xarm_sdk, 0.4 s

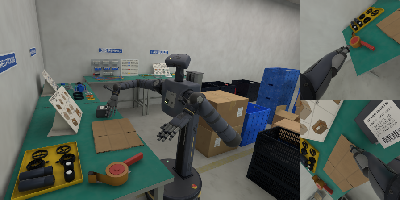R 507 -269 133, 31 93 -19, 28 -28 -92, 30, tips 56 104 74, 26 144 97, 5 153 102, -17 145 97, -40 123 85. L 391 409 189, 0 0 -100, -100 0 0, 30, tips 56 -104 74, 26 -144 97, 5 -153 102, -18 -145 97, -40 -123 85. Base. Camera 909 998 625, -49 -81 -30, -86 51 5
right.set_servo_cartesian([507.1, -269.3, 132.6, -101.9, -20.4, -14.4])
right.set_gripper_position(264)
right.move_thumb(55.5, 103.8, 74.2)
right.move_index(26.4, 143.7, 97.0)
right.move_middle(4.5, 153.4, 101.6)
right.move_ring(-17.4, 145.2, 97.1)
right.move_little(-39.9, 122.6, 84.8)
left.set_servo_cartesian([390.5, 408.8, 189.2, 180.0, 0.0, -90.0])
left.set_gripper_position(264)
left.move_thumb(55.7, -103.7, 74.2)
left.move_index(26.4, -143.7, 97.0)
left.move_middle(4.7, -153.2, 102.3)
left.move_ring(-17.6, -144.7, 97.1)
left.move_little(-39.9, -122.7, 84.7)
base.move(0.0, 0.0, 0.0)

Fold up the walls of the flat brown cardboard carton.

right.set_servo_cartesian([506.6, -268.9, 132.0, -101.9, -20.4, -14.4])
right.move_index(26.3, 144.0, 97.2)
right.move_middle(4.8, 152.9, 102.4)
right.move_ring(-17.4, 144.7, 97.9)
left.set_servo_cartesian([415.0, 322.5, 169.2, 167.8, -18.1, -78.3])
left.move_thumb(55.8, -103.6, 74.2)
left.move_index(26.3, -144.0, 97.2)
left.move_middle(4.3, -153.0, 102.4)
left.move_ring(-17.5, -144.1, 97.8)
left.move_little(-40.0, -122.7, 84.7)
